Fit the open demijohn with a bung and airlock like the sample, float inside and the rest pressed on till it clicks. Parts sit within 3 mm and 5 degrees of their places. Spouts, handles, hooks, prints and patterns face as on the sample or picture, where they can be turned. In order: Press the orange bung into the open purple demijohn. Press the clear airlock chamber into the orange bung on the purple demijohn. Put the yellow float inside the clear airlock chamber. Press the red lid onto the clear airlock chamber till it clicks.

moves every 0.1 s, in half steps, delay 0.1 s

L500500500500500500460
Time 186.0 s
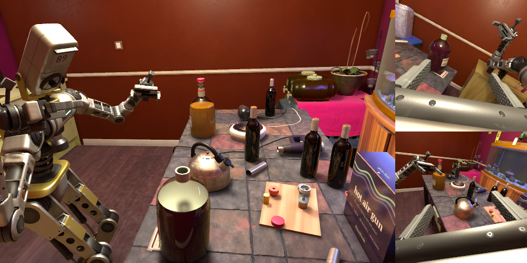C523 R404551430562513577574460446110e361615383 L434576535514510401403481485110e374617607

L500502509501498502460
L497506523504494505460
L495512548509486509487
L492518571513480514500
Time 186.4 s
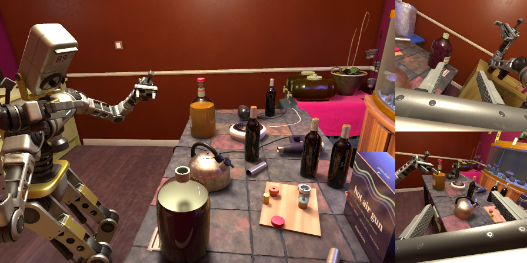C523 R404551430562513577574460446110e361615383 L434576538516512402404479481058e373616609

L489522588516476517500
L487526595517474519500
L486526598518472521500
L487526600518472521500
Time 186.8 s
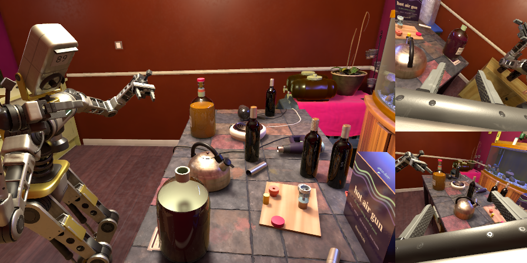C523 R404551430562513577574460446110e361615383 L431582560533528410414469458059e355609622

L487526600518472521500
L488526602518472521500e437458526
L488526602520472520500e445460520
L488526602518472521500e452464515
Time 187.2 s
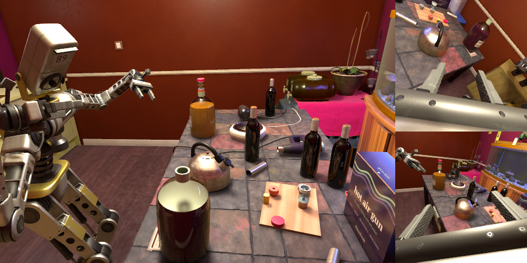C523 R403551430562513577574460446110e361615383 L429587579544543421428465440059e344602627

L486526596518474521500e458472510
L484524592517474519500e469482505
L487520576514480516500e479490503
L493514553509486511500
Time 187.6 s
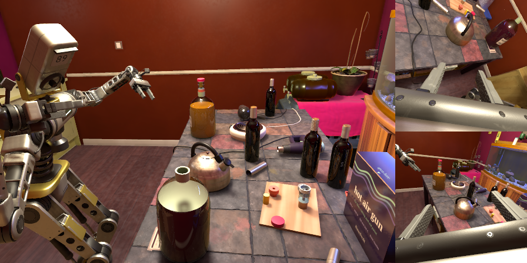C523 R403551430562513577574460446110e361615383 L425592601551560438448464422059e335596629

L496508530507492506500
L499502512
hold
hold
hold
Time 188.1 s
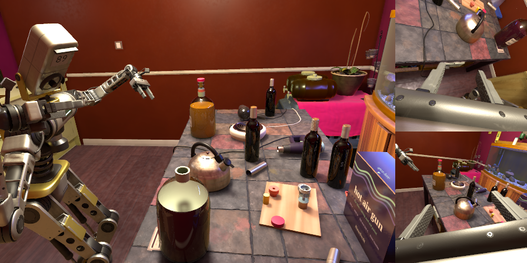C523 R404551430562513577574460446110e361615383 L425593605552563442452466420059e334595629

L500500500 B501500498
B503500492
B505500483
B508500474
R499500498 L502500499 B511500465
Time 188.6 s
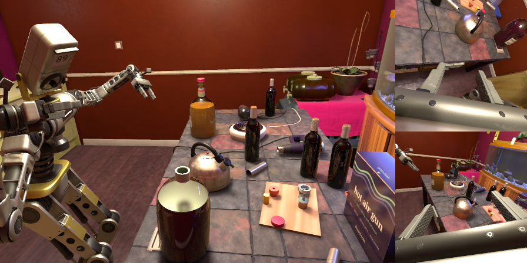C523 R403551428564513575573460445110e360615383 L428593603550563441450466421059e338595629

B513499458
B515499450
L501500497 B517499444
B520499437
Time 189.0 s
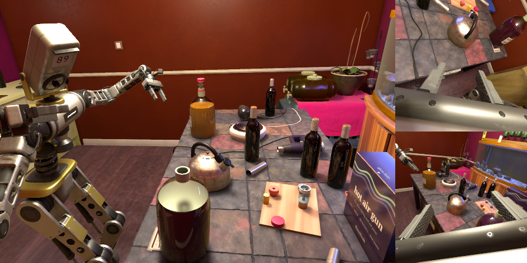C523 R398551419574513566565460435110e347615380 L448593588541563434439466429059e367595626

R500500500 B522499432
B523499427
B523498423
B524498420
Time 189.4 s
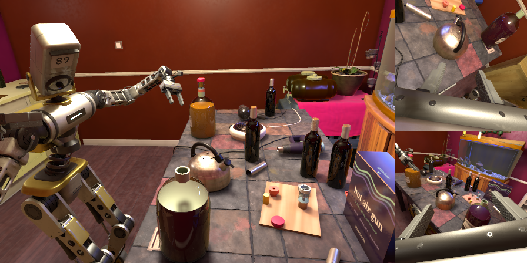C523 R391551409585513551552460424110e336615379 L470594566529563428427465441059e393595620

B525498418
L501500498 B526498416
B526498416
B526498416
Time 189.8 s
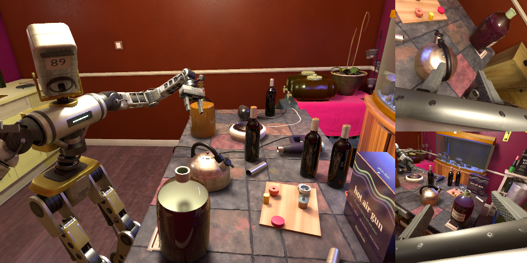C523 R377551397595513529532460414110e317615381 L492594530511563423415465460059e431594601

B526498418
B525498420
B524498424
B522499428
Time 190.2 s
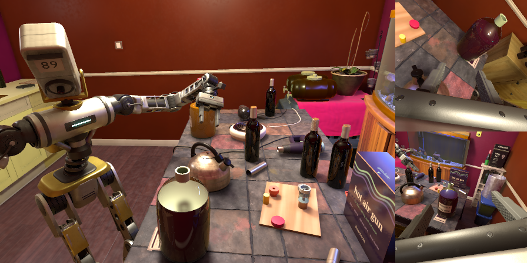C523 R362551388599513505510460409110e299615388 L506594489491563423408465482059e463594573

B521499433
B519499438
B517499444
L500498502 B515499452
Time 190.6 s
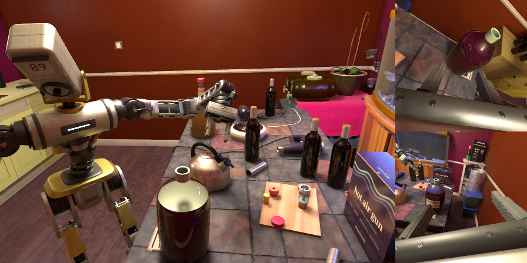C523 R348551384598513485492460409110e286615397 L509594454476563426406466501059e485594545

B513499459
R502500500 L500500502 B510500467
B507500475
B505500484
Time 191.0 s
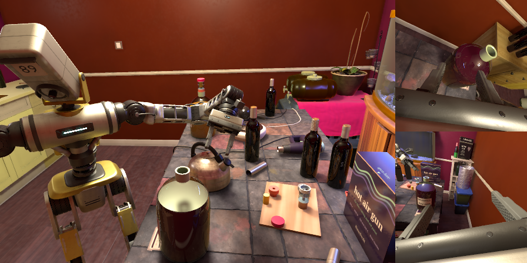C523 R338551383595513473480460410110e279615404 L507593432467563430407466513059e495595526

R500500500 L502500504
hold
L500500502
hold
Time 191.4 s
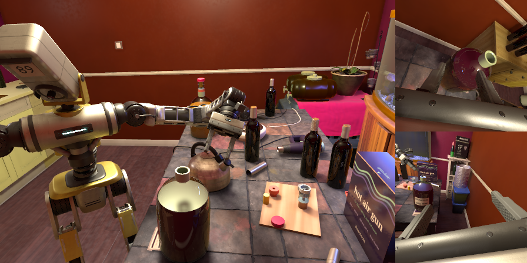C523 R337551383595513470478460411110e278615405 L507593428465563430407466516059e496595521

hold
hold
hold
E504499
E520495
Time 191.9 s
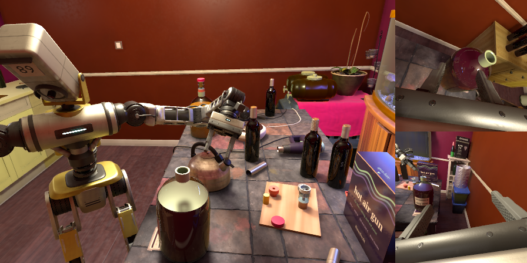C523 R337551383595513470478460411110e278615405 L507593428465563430407466515059e496595521

E547490
E580482
E610476
E635470
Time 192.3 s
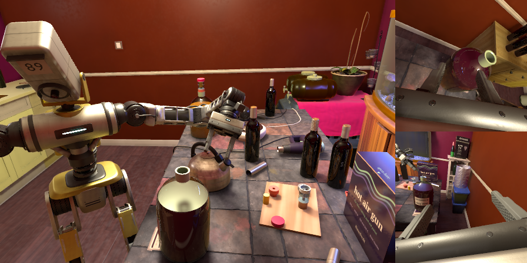C523 R337551383595513470478460411110e278615405 L507593428465563430407466515059e496595521

E652466
E661464
E659464
E648467
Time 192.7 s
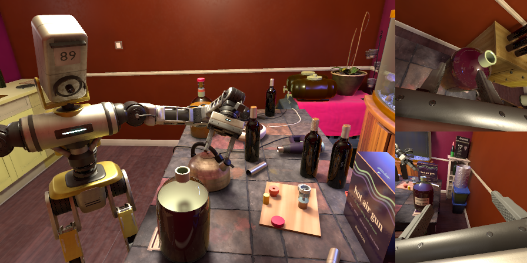C523 R337551383595513470478460411110e278615405 L507593428465563430407466515059e496595521

E628472
E601478
E567485
hold
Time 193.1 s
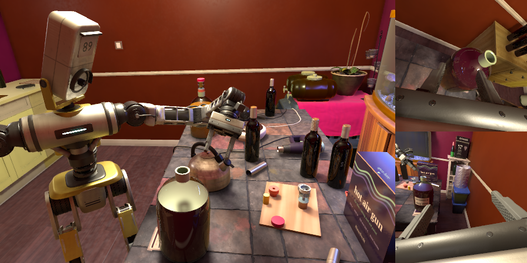C523 R337551383595513470478460411110e278615405 L507593428465563430407466515059e496595521

hold
hold
hold
hold
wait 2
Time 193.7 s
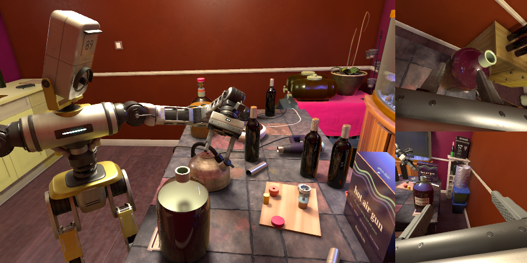C523 R337551383595513470478460411110e278615405 L507593428465563430407466515059e496595521

L514508496502500498500
L529520492503498495500
L549532487507496493500
L567544487509496489500e511470488
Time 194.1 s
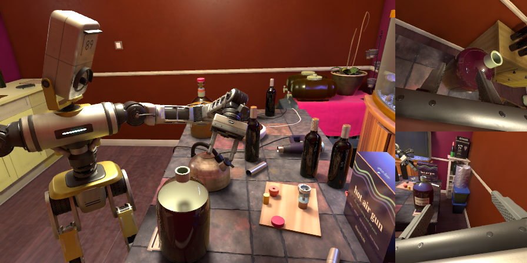C523 R337551383595513470478460411110e278615405 L512597426467566432406468514059e497591521

L583552489510494486500e512496470
L592558492512492486500e514522452
L595562499514490486500
L594562507516488486500
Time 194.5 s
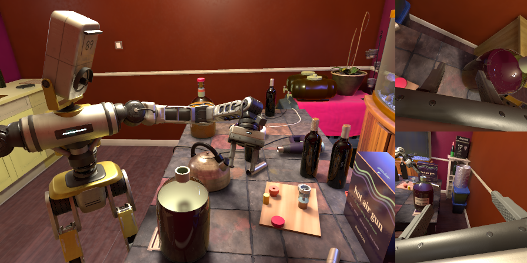C523 R337551383595513470478460411110e278615405 L531609425478574436403476506059e500593512

L592560522518486485500
L589560534518486485500
L585560549518484485500
L577558560518482487500
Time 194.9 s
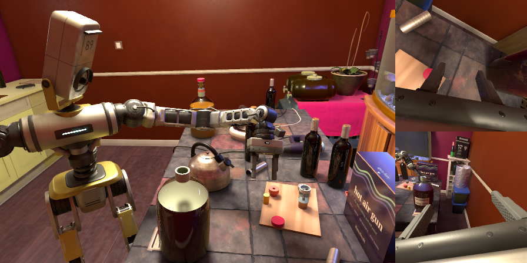C523 R337551383595513470478460411110e278615405 L548620430490582444401485496059e501594507

L566558570519480489500
L557558577517480492500
L548560584515480494500
L538560586515480494500
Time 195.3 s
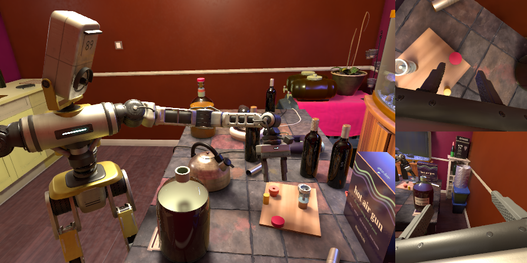C523 R337551383595513470478460411110e278615405 L563634448504589455403493479059e500593511

L530562587514480496500
L522562586512480496500
L515560583510480497500
L510556573508482499500
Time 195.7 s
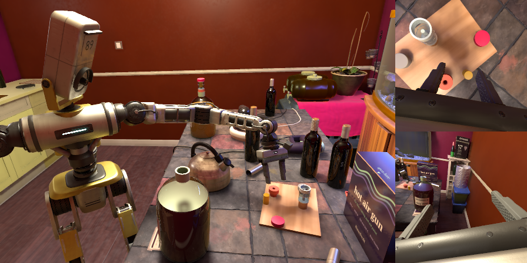C523 R337551383595513470478460411110e278615405 L567646464511593464406498466059e499591518

L506544556506488499500
L503530538506492499500
L500514518
L501504506
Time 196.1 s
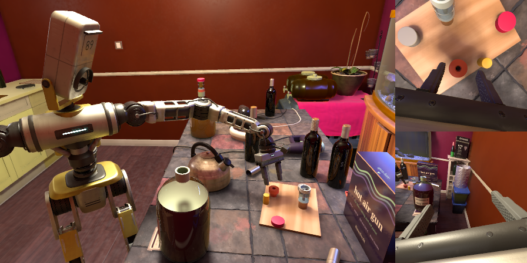C523 R337551383595513470478460411110e278615405 L569654474515594469409500458059e497586523

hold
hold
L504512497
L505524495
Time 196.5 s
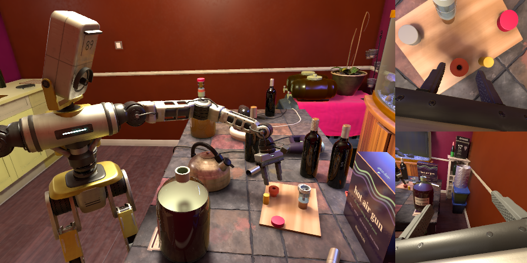C523 R337551383595513470478460411110e278615405 L569655475515594469409500458059e497588522

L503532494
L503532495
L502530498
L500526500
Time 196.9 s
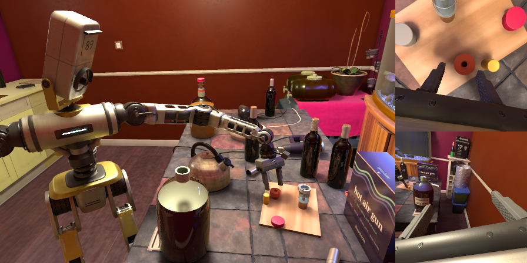C523 R337551383595513470478460411110e278615405 L570662474515594469409500458059e497594519

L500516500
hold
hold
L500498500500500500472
